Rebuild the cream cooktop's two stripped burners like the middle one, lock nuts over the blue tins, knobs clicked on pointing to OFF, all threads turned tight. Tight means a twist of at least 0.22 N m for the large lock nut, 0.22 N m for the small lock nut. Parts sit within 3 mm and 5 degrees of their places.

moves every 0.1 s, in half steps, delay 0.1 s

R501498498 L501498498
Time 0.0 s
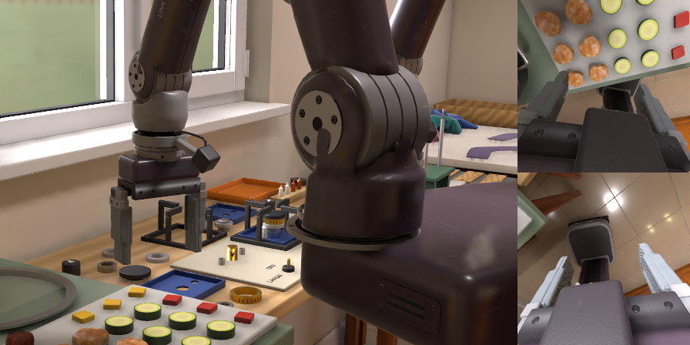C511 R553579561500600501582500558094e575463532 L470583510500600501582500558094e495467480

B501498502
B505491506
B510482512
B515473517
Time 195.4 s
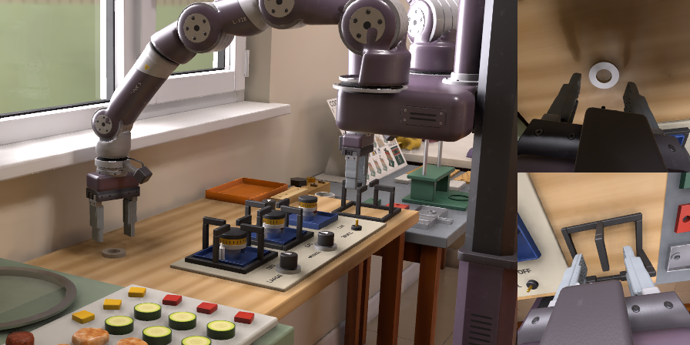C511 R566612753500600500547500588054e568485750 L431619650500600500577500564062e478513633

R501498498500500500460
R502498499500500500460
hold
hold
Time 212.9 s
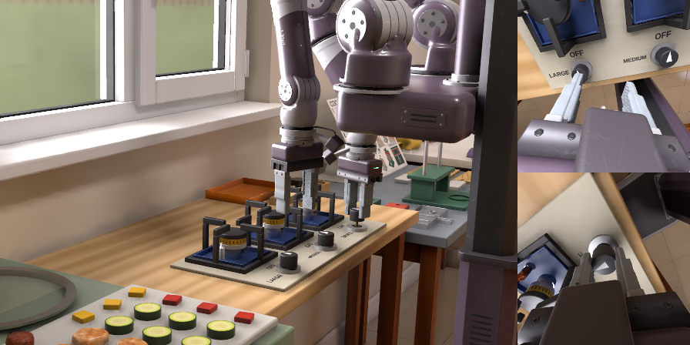C511 R561619704500600500564500423032e536497714 L522600641501600501578499562057e518473645

R501514498
R501508498
hold
hold
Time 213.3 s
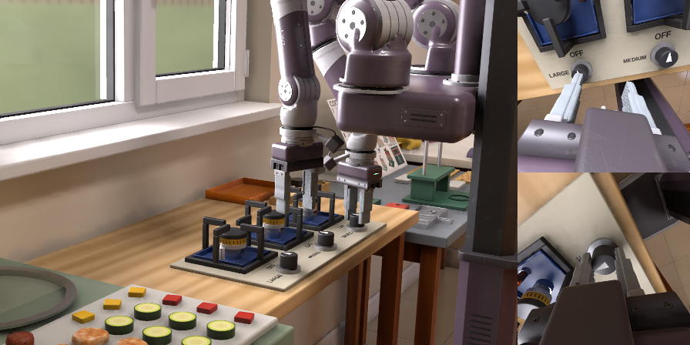C511 R561622704500600500564500423032e535501714 L522600642501600501578499562057e517473645

R501508498
R501514498
R501518498
R501522498
R501524498
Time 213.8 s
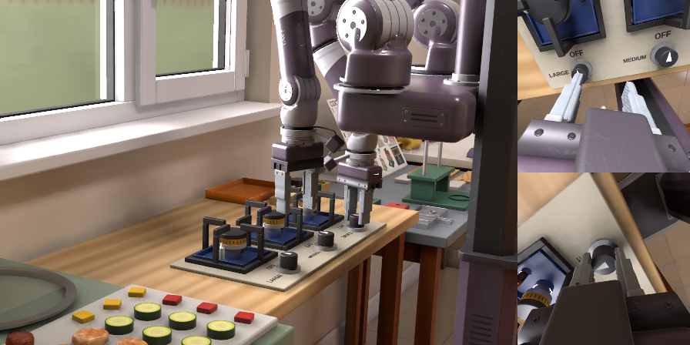C511 R561622704500600500564500423032e535501714 L522600641501600501578499562057e517474646

hold
R500500500
hold
hold
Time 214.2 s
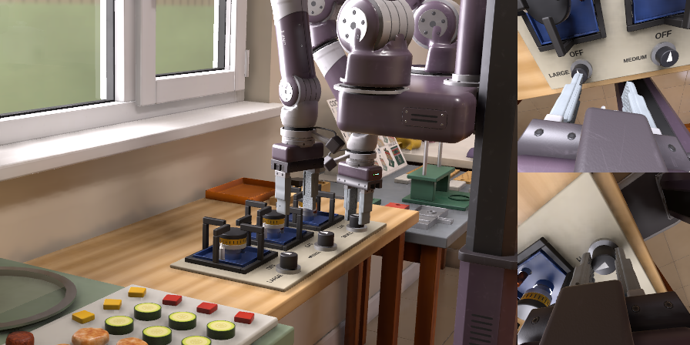C511 R561622704500600500564500423032e536501715 L522600641501600501578499562057e517474645

hold
hold
hold
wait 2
R500498500
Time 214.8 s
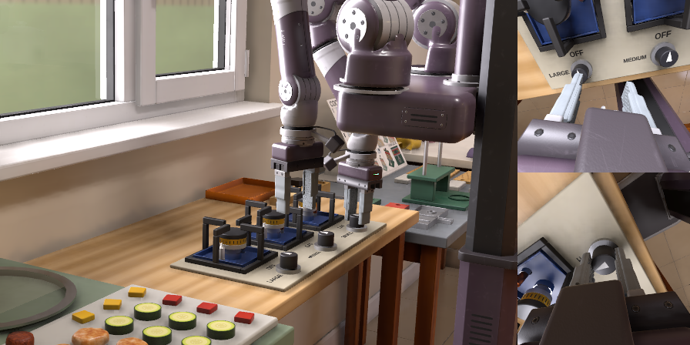C511 R561622704499600500564500423032e536501715 L522600641501600501578499562057e518473645

hold
R500496500
hold
hold
R500496500499500498538
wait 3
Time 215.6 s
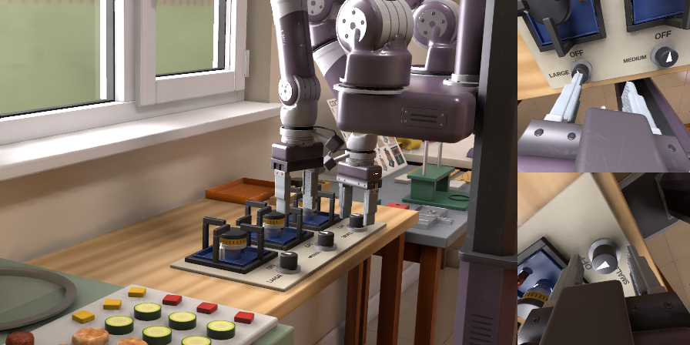C511 R560622705500600500564500423070e536501715 L522600641501600501578499562057e518473645

hold
hold
R502486499
R501462502500498500500
R499436511500490500500
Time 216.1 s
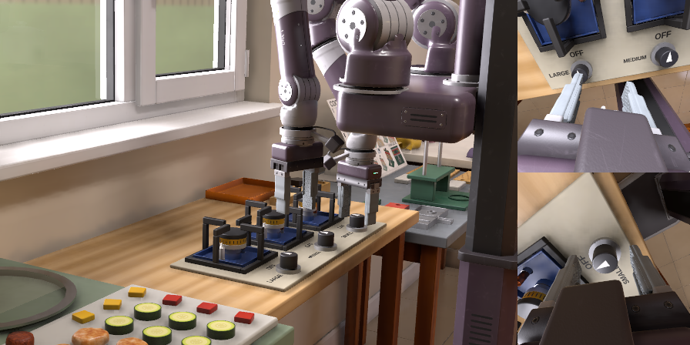C511 R561621705500600500564500423070e536499715 L522600641501600501578499562057e517473645

R498420523500478500500
R498420536500470500500
R495436543500464500500 L502500499
R495450543500464500500
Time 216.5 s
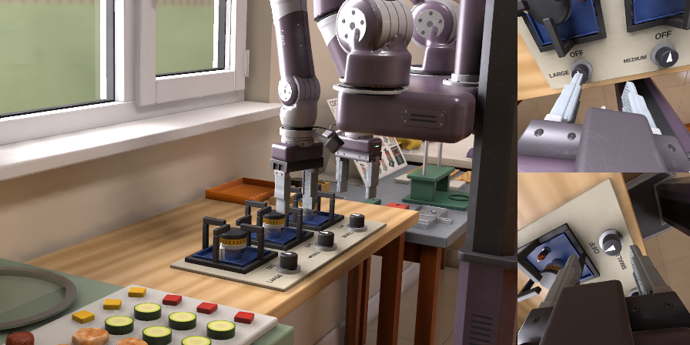C511 R560605710500600500574500433070e542482719 L522600641501600501578499562057e517474645

R493456543500464500500
R493458543499464498500
R495460541499466498500
R497468528500474500500
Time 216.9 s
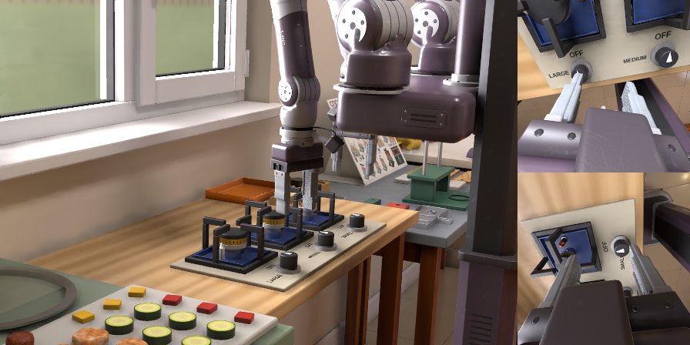C511 R559595719500600500590500455070e551469725 L522600642501600501578499562057e517474646

R499484513
hold
hold
hold
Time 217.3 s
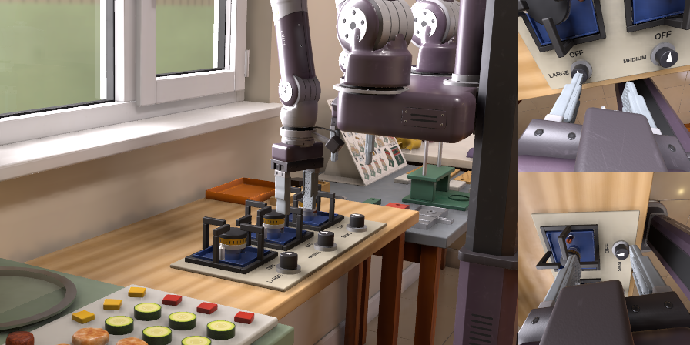C511 R558591724500600500594500466070e555464726 L522600642501600501578499562057e517474646

hold
L477488477500500500513
L449476458
L433470446
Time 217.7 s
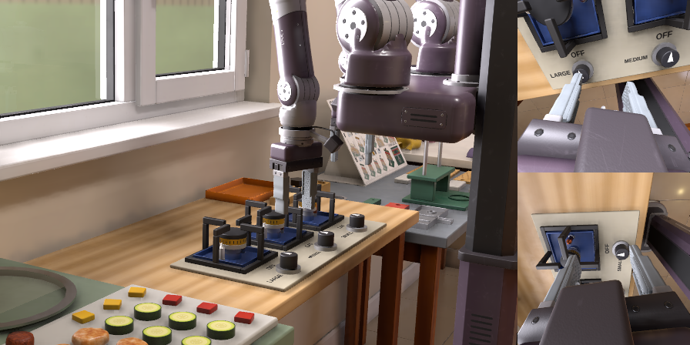C511 R558591724500600500594500466070e555465726 L520599640501600501578499562070e516473643

L428470443
L434472448499500502500e475472432
Re500500500 L447474459e476476453
Re502500499 L471484477e483486478
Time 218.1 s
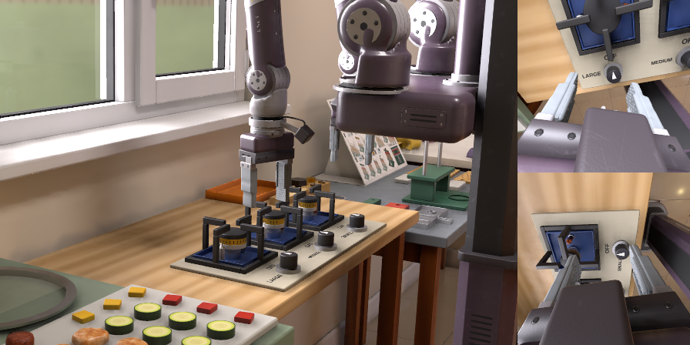C511 R558591723500600500594500466070e555465726 L505593628501600501578499562070e507466627

L490494493
hold
hold
hold
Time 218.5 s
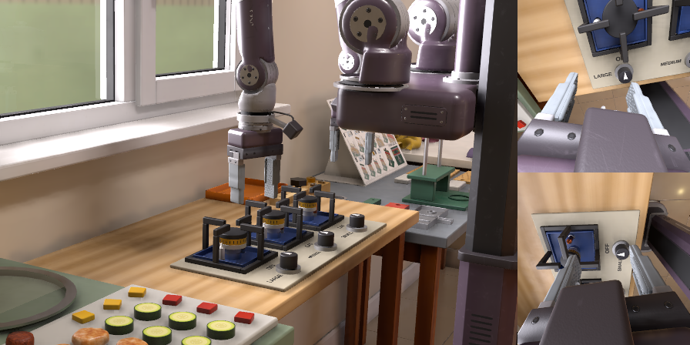C511 R558591723500600500594500466070e555465726 L501591625500600500578500562070e504465624

hold
hold
hold
hold
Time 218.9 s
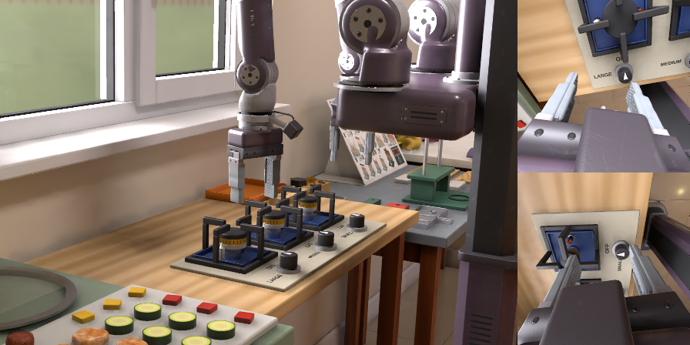C511 R558591723500600500594500466070e555465726 L501591625500600500578500562070e505465624

hold
hold
hold
hold
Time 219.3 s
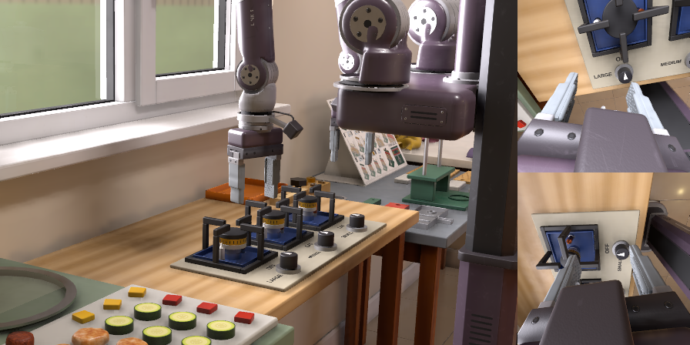C511 R558591723500600500594500466070e555465726 L501591625500600500578500562070e505465624

hold
hold
hold
hold
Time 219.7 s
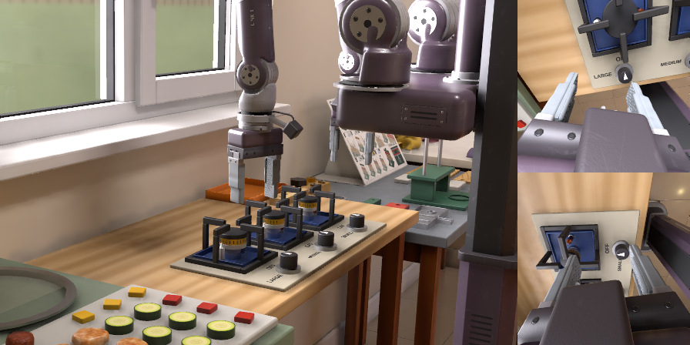C511 R558591723500600500594500466070e555465726 L501591625500600500578500562070e505465624

done
